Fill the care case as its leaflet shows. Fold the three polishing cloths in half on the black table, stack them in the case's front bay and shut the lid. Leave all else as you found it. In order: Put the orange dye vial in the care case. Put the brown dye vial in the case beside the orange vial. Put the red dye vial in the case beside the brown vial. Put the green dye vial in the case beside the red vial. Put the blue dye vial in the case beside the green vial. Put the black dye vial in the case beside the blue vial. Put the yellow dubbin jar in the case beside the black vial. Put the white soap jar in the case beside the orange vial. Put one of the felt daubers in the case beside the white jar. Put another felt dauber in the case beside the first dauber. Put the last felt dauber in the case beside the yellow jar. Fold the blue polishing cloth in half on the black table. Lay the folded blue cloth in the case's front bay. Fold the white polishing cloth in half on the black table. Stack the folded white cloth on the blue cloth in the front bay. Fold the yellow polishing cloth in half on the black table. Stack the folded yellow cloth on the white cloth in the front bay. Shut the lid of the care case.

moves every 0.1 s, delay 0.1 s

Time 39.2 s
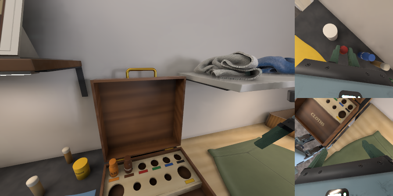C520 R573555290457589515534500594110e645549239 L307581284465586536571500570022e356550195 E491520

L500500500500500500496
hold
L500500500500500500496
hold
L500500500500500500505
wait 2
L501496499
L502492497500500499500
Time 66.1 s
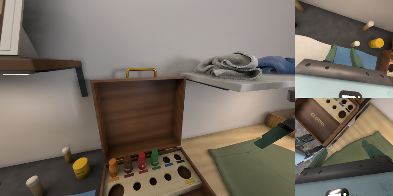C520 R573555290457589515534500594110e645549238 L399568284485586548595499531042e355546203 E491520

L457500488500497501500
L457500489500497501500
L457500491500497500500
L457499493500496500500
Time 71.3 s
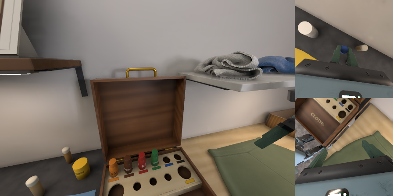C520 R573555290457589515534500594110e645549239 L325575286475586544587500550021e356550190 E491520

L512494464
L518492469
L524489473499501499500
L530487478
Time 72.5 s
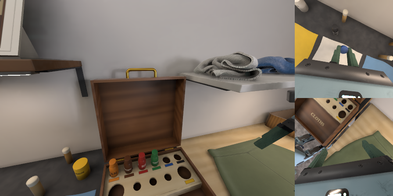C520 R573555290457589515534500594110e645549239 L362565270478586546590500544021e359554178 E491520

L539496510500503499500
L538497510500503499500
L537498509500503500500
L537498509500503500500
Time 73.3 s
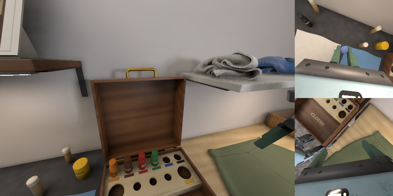C520 R573555290457589515534500594110e645549239 L397562279483586547594500535021e356544204 E491520

L537499510500503500500
L537499510500503500500e506483536
L535499509500503500500
L521499505500502500500
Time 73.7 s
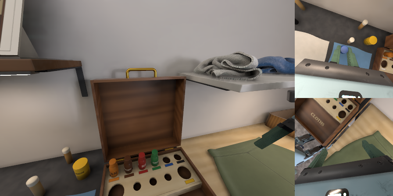C520 R573555290457589515534500594110e645549239 L413562283484586548595500531021e358537220 E491520

L507500501
hold
hold
L516500504500501500500
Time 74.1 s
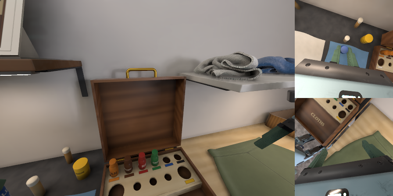C520 R574555290457589515534500594110e645549239 L415562283485586548595500530021e359537222 E491520

L532500509500503500500
L538500510500503500500
L537500509500503500500e520484537
L537500508500503500500e521484535
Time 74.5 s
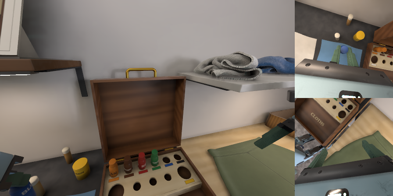C520 R573555290457589515534500594110e645549239 L430562287487586549596500526021e366531238 E491520

L537500508500503500500e524486535
L537501508500503500500e526488534
L538501508500503499500e528489532
L538500508500503499500e529490530
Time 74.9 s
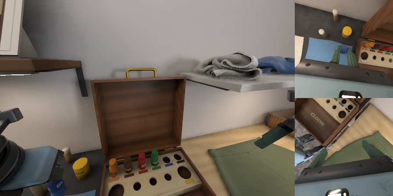C520 R573555290457589515534500594110e645549239 L447562291489586549597500522021e377525253 E491520

L537500508500503500500e531490528
L537501508500503500500e531492526
L537501509501503500500e532493524
L537500509501503500500e533493522
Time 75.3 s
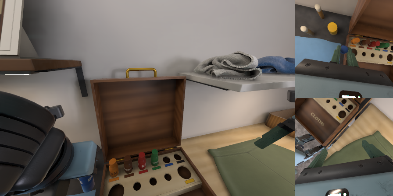C520 R573555290457589515534500594110e645549239 L463562294491586550598500518021e392521264 E491520

L537500508500503500500e532493519
L537501509500503499500
L537501509500503499500
L536501510500503500500
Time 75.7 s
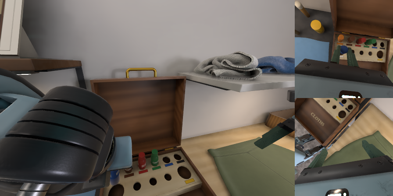C520 R573555290457589515534500594110e645549239 L480562298494587550599499514021e407519272 E491520

L537501510501503500500
L539501510501503500500
L541501510500503500500
L542502511500503500500
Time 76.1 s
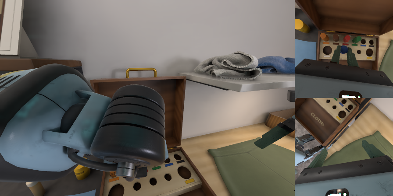C520 R573555290457589515534500594110e645549239 L497563303495586550600500510021e423519278 E491520

L542503512501503499500
L537503513501503499500
L531504515500503500500
L523504521500503500500
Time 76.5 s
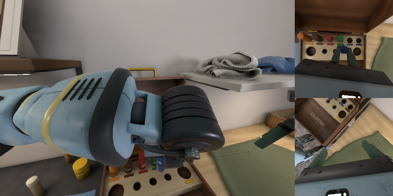C520 R573555290457589515534500594110e645549239 L513564309497587550600500505021e438520280 E491520

L515505526501503500500
L508507526501503499500
L503508523
L501508514500501500500
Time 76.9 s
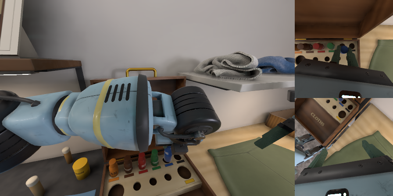C520 R573555290457589515534500594110e645549239 L518567319500586551600499502021e442524281 E491520

L500508506
L500505502
hold
hold
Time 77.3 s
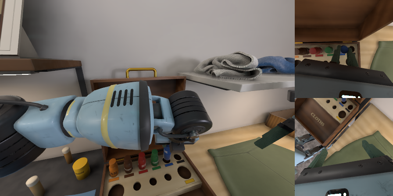C520 R573555290457589515534500594110e645549239 L518570321500586551600500501021e442525282 E491520

L499503500
L499506500
L499508501
L500507501
L500504500
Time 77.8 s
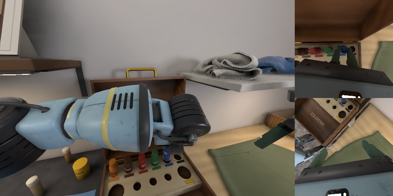C520 R573555290457589515534500594110e645549239 L518572321499586550600500501021e442527282 E491520

hold
hold
L500501500
L501501499
hold
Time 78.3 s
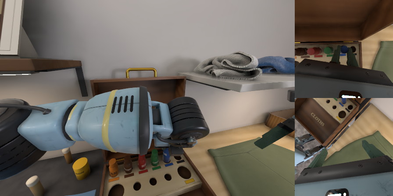C520 R573555290457589515534500594110e645549239 L518573321500586550600500501021e442527282 E491520

hold
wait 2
L500500499
L500502499
L500504499
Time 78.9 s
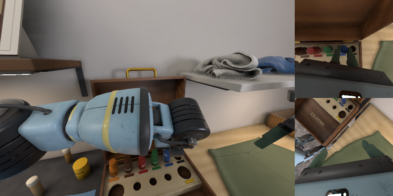C520 R573555290457589515534500594110e645549239 L518573321500586551600500501021e442527282 E491520

L500506500
L500507500
L500508500
L500508500
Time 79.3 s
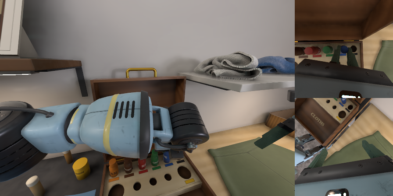C520 R573555290457589515534500594110e645549239 L518577321500586551600500501021e442529283 E491520

L500507500
L500505500
hold
hold
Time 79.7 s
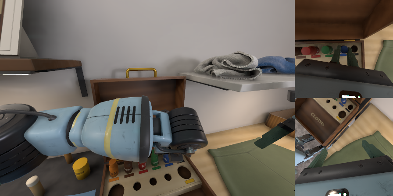C520 R573555290457589515534500594110e645549239 L518578321500586551600500501021e442530283 E491520

L500502500500500500515
hold
hold
hold
